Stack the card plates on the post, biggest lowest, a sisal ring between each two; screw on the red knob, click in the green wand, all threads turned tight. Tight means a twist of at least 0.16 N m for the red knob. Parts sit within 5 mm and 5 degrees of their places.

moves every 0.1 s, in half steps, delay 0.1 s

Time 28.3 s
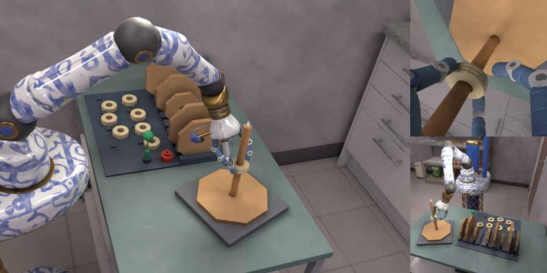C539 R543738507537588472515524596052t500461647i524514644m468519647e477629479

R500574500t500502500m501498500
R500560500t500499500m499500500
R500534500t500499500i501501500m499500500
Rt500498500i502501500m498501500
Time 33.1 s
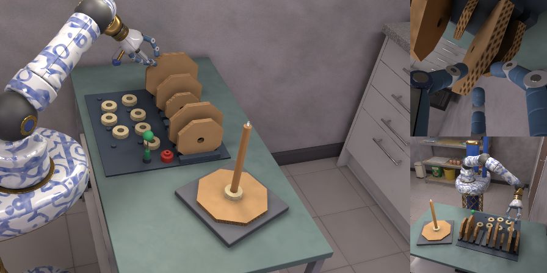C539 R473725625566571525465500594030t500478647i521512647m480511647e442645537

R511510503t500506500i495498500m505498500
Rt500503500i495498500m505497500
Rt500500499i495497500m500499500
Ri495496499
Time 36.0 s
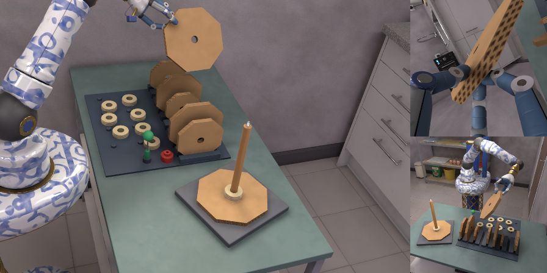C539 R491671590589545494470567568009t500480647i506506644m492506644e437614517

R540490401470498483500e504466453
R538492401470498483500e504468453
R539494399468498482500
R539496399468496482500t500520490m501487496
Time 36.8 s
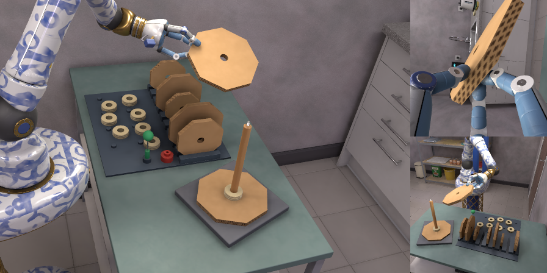C539 R510668546598513487491596528009t500480647i506506644m492505644e436602499

R534518400471496485500
R532526401473498486500
R529536404477498487500t500521489i498486495e539518495
R527544412481498488500
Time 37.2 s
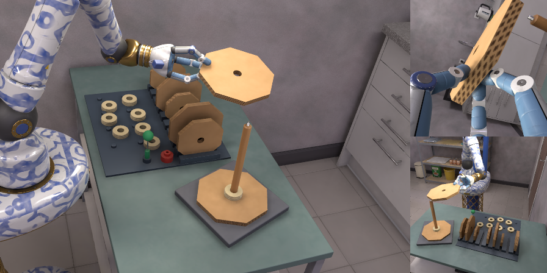C539 R516672527599500488501600509009t500480647i506506644m492505644e441602495

R522544427486500492500
R513538450490500493500
R506522475
hold
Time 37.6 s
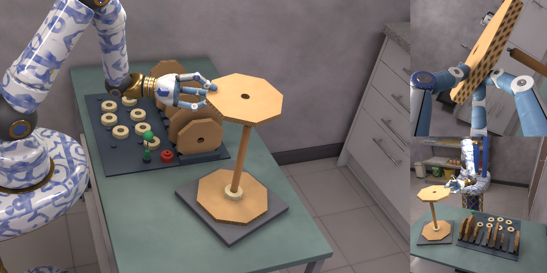C539 R521681513599493490507600500009t500480647i506506644m492506644e449608497

hold
hold
R508510486499500504500
R516520474498500508500
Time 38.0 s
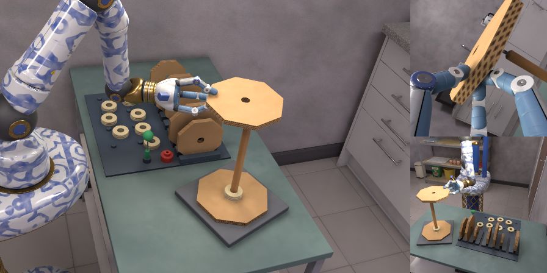C539 R522682512599494490506600499009t500480647i506506644m492506644e450608497

R521524471497500510500
R518524474497500510500
R511526485498500506500
R504528495
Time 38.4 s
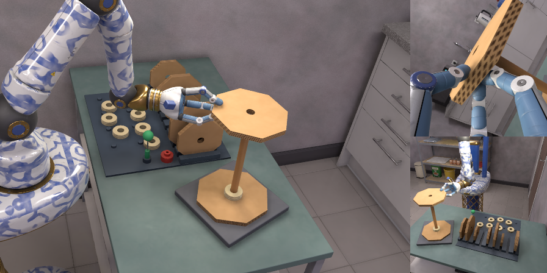C539 R525688507599500490500600498009t500480647i506506644m492505644e453609495

R500526500
R498522499t500516492i496493496m503495497
R494516500t500506498i499496499m500497499
R489512501t500499500i501500500m499500500
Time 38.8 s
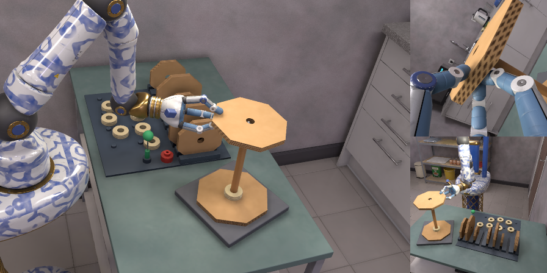C539 R525693506599500490500600497010t500480647i506507644m491506644e456613498

R496510501t500498500m499500500
R502510501t500498499i502500500m498500500
R502512499t500498499i503501500m497501500
R501518498499500502500t500495500i508504501m492504501
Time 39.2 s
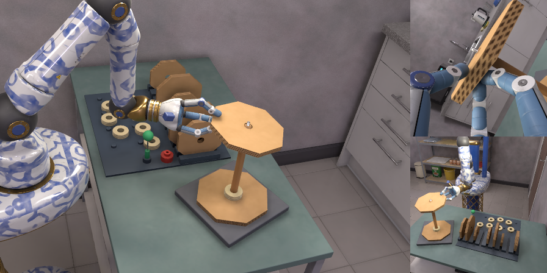C539 R525696507599500490500600497015t500477647i508507644m490507644e458615499

R501538498501500511500t500491500i515507502m488506502
R501560498505500518500t500494500i514506502m489506502
R502576499506500523500t500499500i510504501m492504502e528524496
R505584497506500527500e531528493
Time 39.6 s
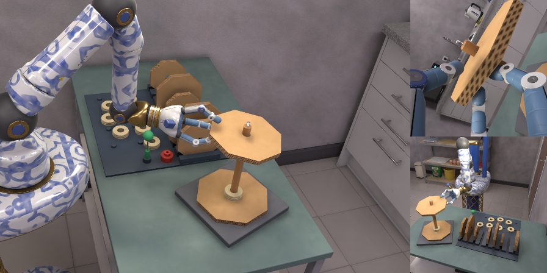C539 R525708506599512490488599500038t500470647i522514646m478513646e463620500

R505586497506500529500m497501501e530526492
R502588499506500529500i502500500
R502588499504500522500
R501588498504500516500
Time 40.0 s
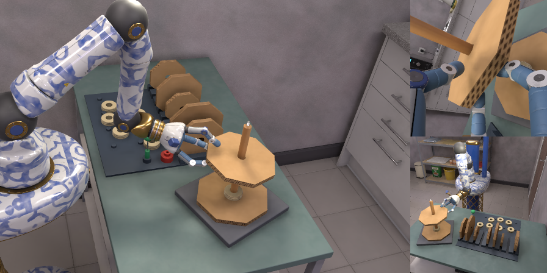C539 R526726506595529490471596503041t500471647i524514646m476514647e470629500

R501588498
R501586498
R500578500
R500562500e524562505
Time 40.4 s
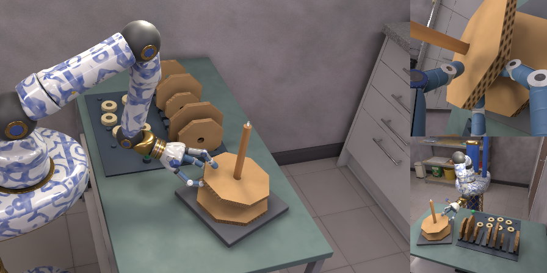C539 R526745506594534490466594504041t500471647i525514646m475514647e477646504

R498534499e513534500
hold
hold
hold
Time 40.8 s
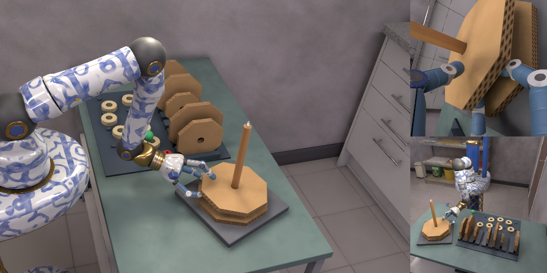C539 R526752506594534490466594504041t500471647i525514646m475514647e478650505

R476498503
R455496505499500502500
R456494508497500503500
R467492507493502508500
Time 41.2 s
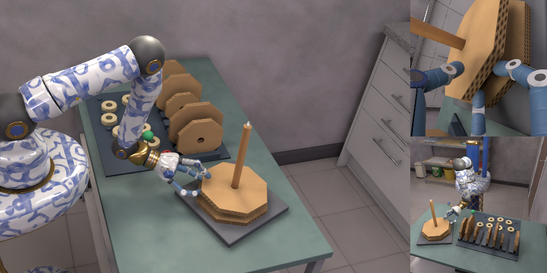C539 R520751506593535490465594503041t500471647i525514646m475514647e477649507

R471482506488502517500
R472470508482502526500
R472458510479502529500
R471448512478502531500t500497500i502502501m498502500
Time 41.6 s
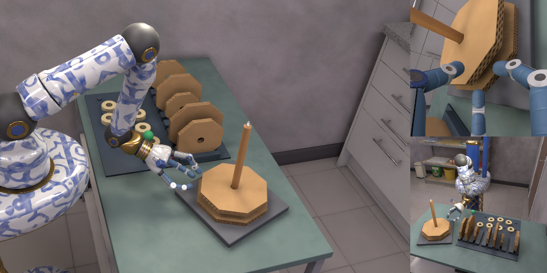C539 R513747507587547485452588493041t500471647i525514646m475514647e471635506

R473440515478502531500t500492500i507504501m493504500
R473434515480502532500t500487500i512507500m488507500
R473430515480502532500t500486500i513507500m487507500e442418464
R473426515478502531500e445430462
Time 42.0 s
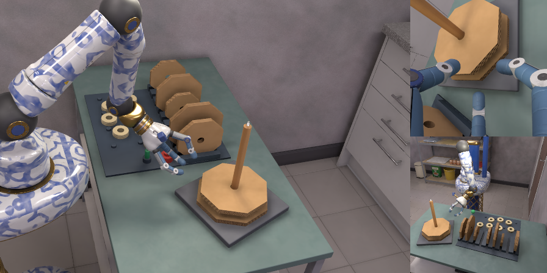C539 R506734510575562475434572481061t500461647i533519647m467519647e458616499

R474426517478502531500i505503500
R474426517478502531500
R476434516481502528500m499501500
R481446515484502524500
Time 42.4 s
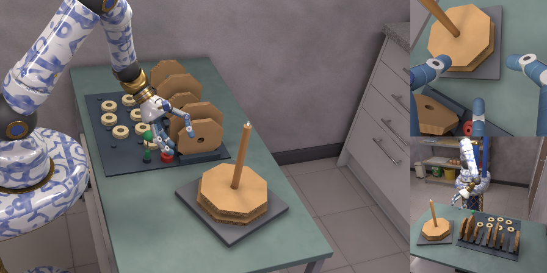C539 R499718513560571463420552471076t500454647i540523647m461523647e448605492

R483464514494498521500
R483486516504492520500
R470508531510486522500
R454524549513482527500
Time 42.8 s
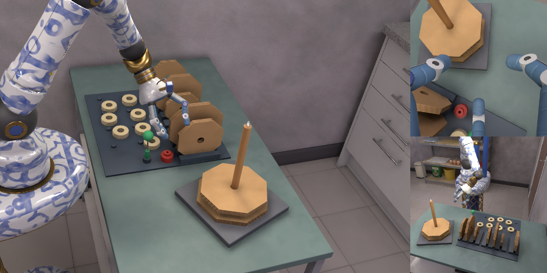C539 R493713518548581465414536465076t500454647i540523647m460523647e445602489

R444538562513482527500
R440546568513484527500
R439550569513484525500
R442554568514484523500
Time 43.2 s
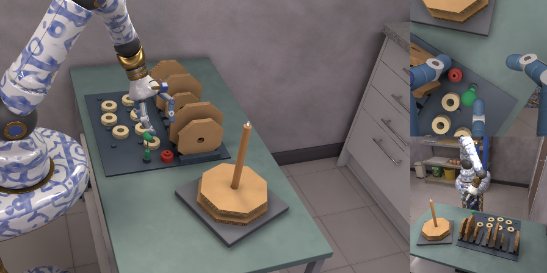C539 R481722531536590476413523457076t500454647i540523647m460523647e449605492

R442556566512486522500
R444558567511486524500
R446562567511486524500
R449564564512484522500
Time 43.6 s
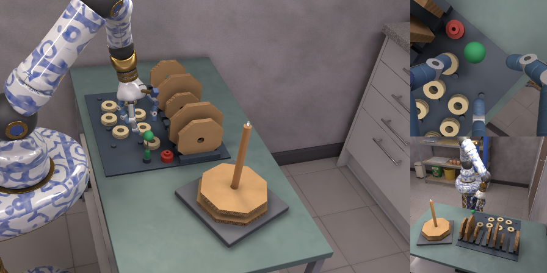C539 R468734545521597487415512449076t500454647i540523647m460523647e457615500

R451564565514484523500e543562530
R456564564514486523500
R465554554511488518500
R473540542509492513500
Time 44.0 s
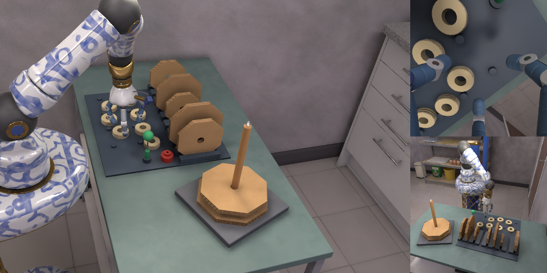C539 R456749559505600496420502440076t500454647i540523647m460523647e464628507

R485522523506496508500
hold
hold
hold
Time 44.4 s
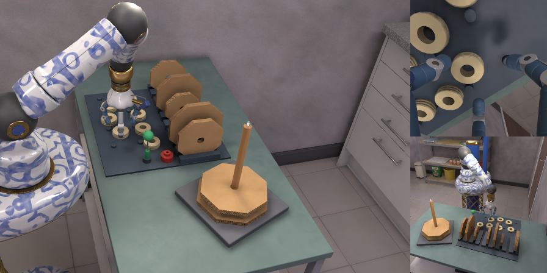C539 R453753564500600499422500438076t500454647i540523647m460523647e466631508

R500520500
R500540500t500503500i498499500m503498500
R500544500t500509500i493496500m507496500
R499538498t500502500i497499500m502498500
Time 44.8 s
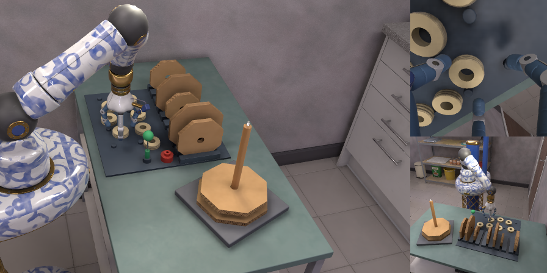C539 R453758564500600499422500438073t500456647i539523647m461522647e467635511

R501522498t500506499i492496499m507496499
R500506500t500504500i497498500m504498500
Rt500505500i496497500m505497500
Rt500502499i498498499m503497499
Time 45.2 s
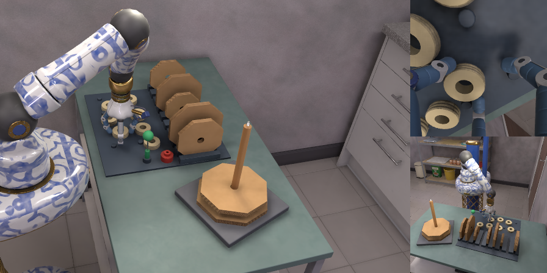C539 R453762563500600499422500438061t500461647i533519647m466521647e467637513

R500494500t500505498i494496498m508494497
R502472501502502501500t500506498i494497498m508493497
R505448497502506501500t500508499i494497499m508493498
R517426484502514501500
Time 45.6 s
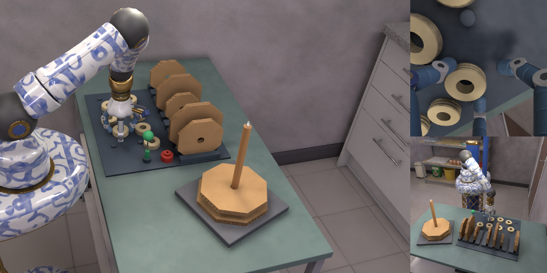C539 R454756563500600500421500439055t500462646i526515645m469521646e466633510

R533414474502520499500m506492499
R546414466502520499500m506491498
R556420460502518501500
R561426458502518501500
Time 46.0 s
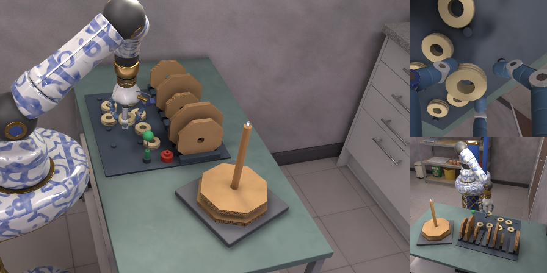C539 R462740558501600502413502450053t500462647i524514645m469521646e465620495

R564430455502518501500
R566432453500516500500m506490498
R568436454500516500500
R568438454502516499500
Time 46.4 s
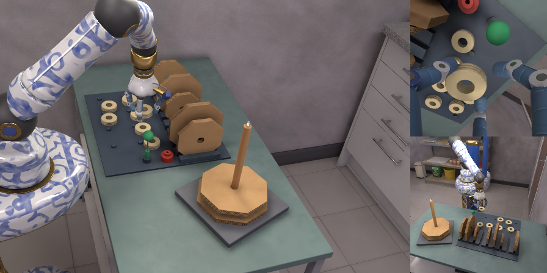C539 R476725548502600503408503462053t500462647i524514645m468520646e463612480

R571438452502514499500
R571438452502514501500
R570440454500516500500
R571442452501514498500
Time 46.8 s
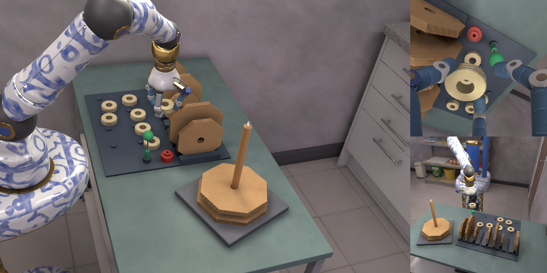C539 R492711539502600505404504473053t500462647i524514645m468520647e460608469

R573442453502514499500
R573444451502516499500
R573446451502516499500
R574446449501516498500
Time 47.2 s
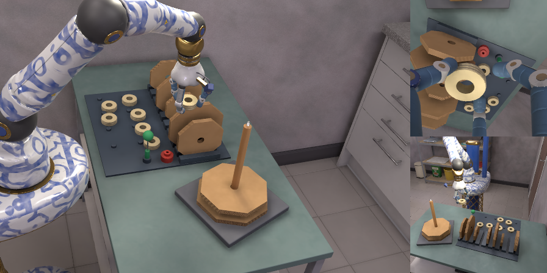C539 R509698528504600507401505485053t500462647i524514645m468520647e459608462

R574450449500516500500m505490498
R574454447502516499500
R577458444502516499500e521518479
R577464440502518499500e526524483
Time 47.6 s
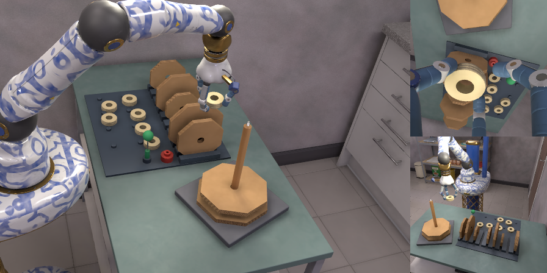C539 R526687517505600508400505497054t500462647i524514645m467520647e463611458

R575472439502518499500
R560480447501516498500
R544488459501512498500
R523494478
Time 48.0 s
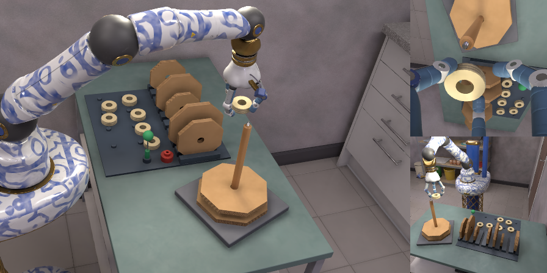C539 R542681505507599509401506511054t500462647i524514645m467519647e468616456

R508498494
hold
hold
R501510484
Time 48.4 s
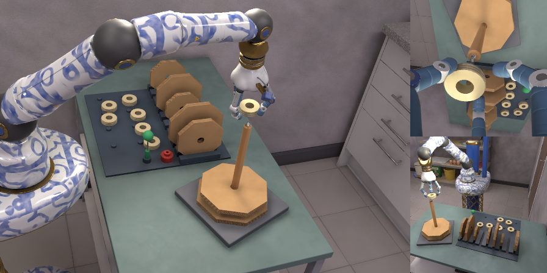C539 R543681504507599509401506511054t500462647i524514645m467519647e468616456

R504522468
R504532474
R500536492
R500534500
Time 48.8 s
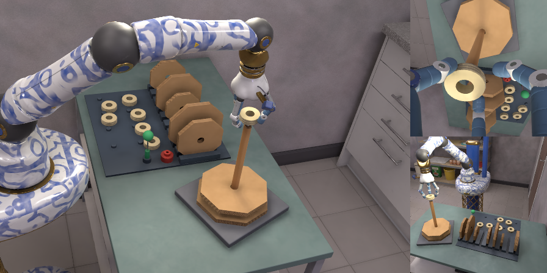C539 R543687499507599509401506511054t500462647i524514645m467519647e468617453

R500532500
R498532499503502497500
R498536499509500492500
R499546498519500487500
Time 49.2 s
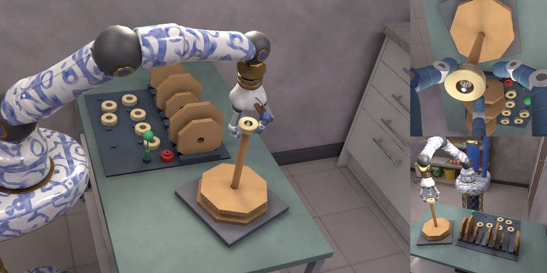C539 R543694499509599511401507512054t500462647i524514645m467519647e468617451

R499554498527500481500
R499558498528500477500
R497558497527500479500
R499560498521500485500
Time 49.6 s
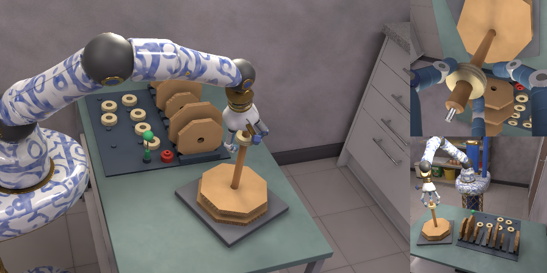C539 R543706499522593529403518514053t500462647i524514645m467519647e465618439

R501564498511500491500
R500574500506500495500
R500584500
R501590498
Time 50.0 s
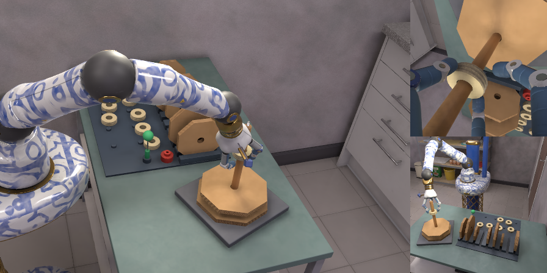C539 R543722500527589537404522515053t500462647i524514645m467519647e470625436

R501588498t500505499m505493499
R500576500t500502500m502498500
R500562500t500499500m499500500
R498534499t500498500i501501500m499500500
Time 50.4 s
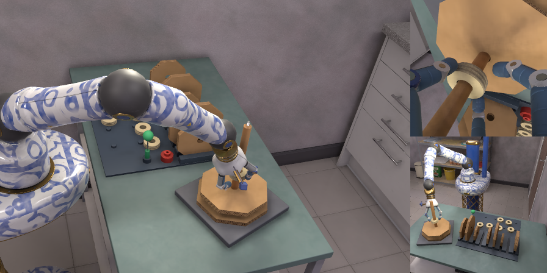C539 R543740500526589537404522515054t500462647i524514645m466520647e476634437

R498510499t500498500i502501500m498500500
Rt500498500i503502500m498501500
Rt500495500i507504501m495503500
Rt500493500i513507502m494504500
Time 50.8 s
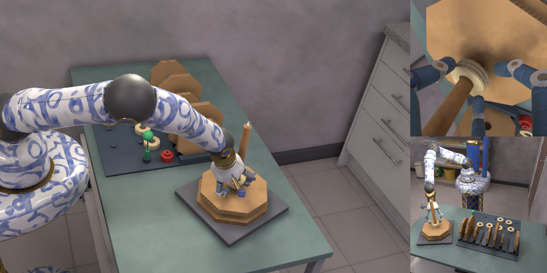C539 R543743499527589537404522515061t500458647i528516645m463521647e477634438

Rt500495500m496502500
Ri508505501
R499498498
R489488486
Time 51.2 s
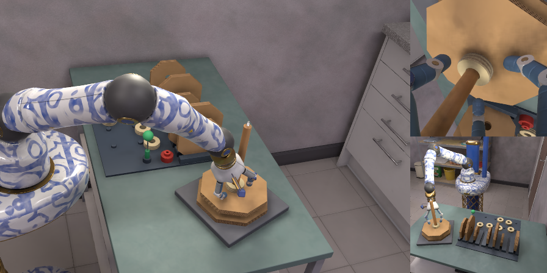C539 R543743499527589537404522515076t500453647i538522647m460523647e477634438

R480478475500502500500
R477476479502510501500i501500500
R474478490503518503500
R461474503502526507500
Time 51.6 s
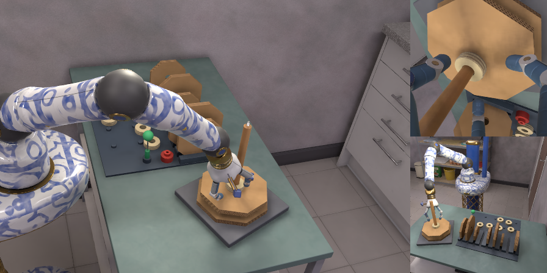C539 R538738495529589536405521523076t500453647i540523647m460523647e471627436

R451466517504532507500t500503500i497499500m503499500
R445462538504534507500t500509500i493496500m508496500
R445460552504534507500t500512500i490494500m511494500
R448460568504536507500t500513500i490494500m511494500
